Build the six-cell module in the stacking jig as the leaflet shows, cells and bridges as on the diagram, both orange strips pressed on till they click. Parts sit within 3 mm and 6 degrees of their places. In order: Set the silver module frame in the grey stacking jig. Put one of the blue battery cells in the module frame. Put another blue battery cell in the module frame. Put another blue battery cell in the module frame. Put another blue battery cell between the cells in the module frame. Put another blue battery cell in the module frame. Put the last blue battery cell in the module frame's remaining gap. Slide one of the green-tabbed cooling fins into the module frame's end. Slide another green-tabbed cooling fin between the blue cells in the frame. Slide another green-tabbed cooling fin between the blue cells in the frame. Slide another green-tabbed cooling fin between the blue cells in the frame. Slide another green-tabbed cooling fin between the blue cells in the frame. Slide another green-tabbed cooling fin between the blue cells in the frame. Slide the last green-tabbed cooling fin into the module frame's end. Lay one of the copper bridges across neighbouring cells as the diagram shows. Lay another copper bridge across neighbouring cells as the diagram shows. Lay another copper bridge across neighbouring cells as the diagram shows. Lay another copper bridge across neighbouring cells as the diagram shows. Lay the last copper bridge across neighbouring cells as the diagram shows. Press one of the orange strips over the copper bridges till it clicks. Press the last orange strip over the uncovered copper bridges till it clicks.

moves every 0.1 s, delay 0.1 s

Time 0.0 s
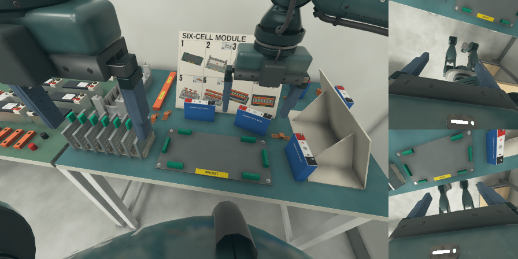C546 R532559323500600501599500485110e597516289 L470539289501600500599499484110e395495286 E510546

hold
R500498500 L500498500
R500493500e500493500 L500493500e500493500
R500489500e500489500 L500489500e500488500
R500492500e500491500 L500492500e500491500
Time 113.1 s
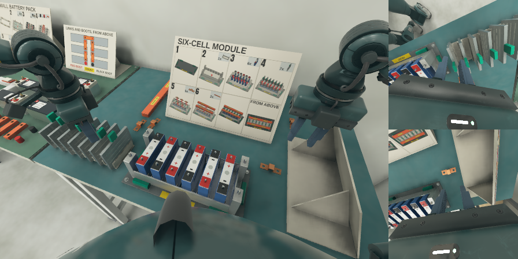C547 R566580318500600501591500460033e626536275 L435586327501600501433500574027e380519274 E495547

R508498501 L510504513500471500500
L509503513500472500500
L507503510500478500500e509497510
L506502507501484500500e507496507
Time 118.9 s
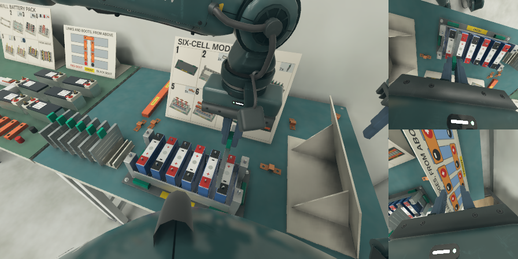C547 R594567308501600501591499459033e633536249 L522569303501600500406500534009e447499298 E495547

L515503495
L505500498
hold
L500500500
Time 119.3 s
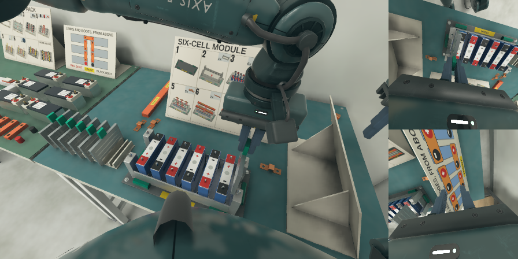C547 R594567308501600501591499459033e634536249 L526570302501600500406501534009e451500298 E495547

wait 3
L499501501
L499504501501500500500
L499509502e501499499
L499513502
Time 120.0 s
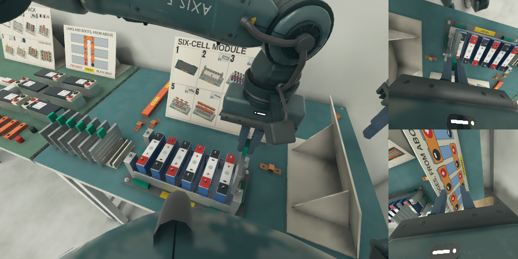C547 R594567308501600501591499459033e634537249 L526571302501600501406501534009e452500298 E495547

L499514501
R500500500 L499514500
L500515500
L500517500
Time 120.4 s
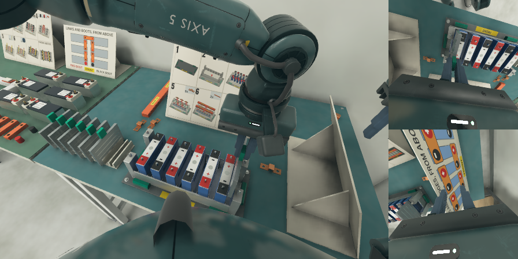C547 R594567308501600501591499459033e634536249 L525577302501600501406501534009e452501299 E495547

L501518499
L500518499
L500518500
L500518500
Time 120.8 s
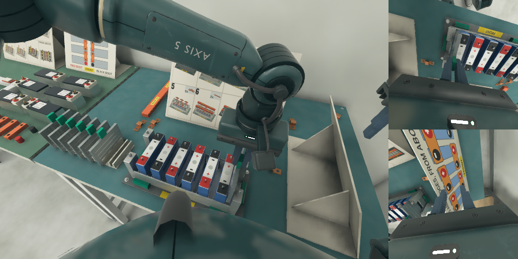C547 R594567308501600501591499459033e634536249 L526585302501600501406501534009e454505300 E495547

L500518501
L500518500
L500516500
L500513500
